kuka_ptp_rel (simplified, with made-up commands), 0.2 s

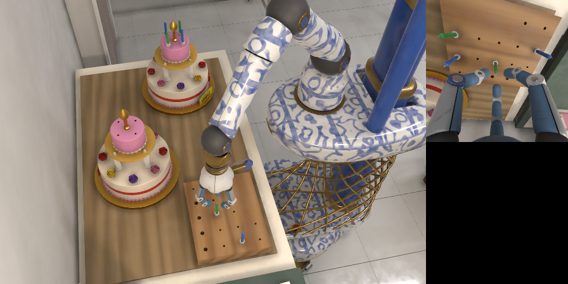R joints -30 36 6 103 -2 39 -35, 445 276 133, 0 5 -100, 32 95 5, 30, tips 0 -23 147, 20 11 147, -20 11 147. Torso joints 534. Base. Camera 580 899 1217, -12 -60 -79, -98 19 0

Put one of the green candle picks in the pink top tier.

PTP_REL {A1 0.11, A2 1.02, A3 -0.06, A4 0.04, A5 -0.11, A6 -1.04, A7 -0.11}
GRIP(19.0)
SET_thumb({thumb_x 0.0, thumb_y 6.1, thumb_z -0.1})
SET_index({index_x -5.3, index_y -3.1, index_z -0.1})
SET_middle({middle_x 5.3, middle_y -3.1, middle_z -0.1})
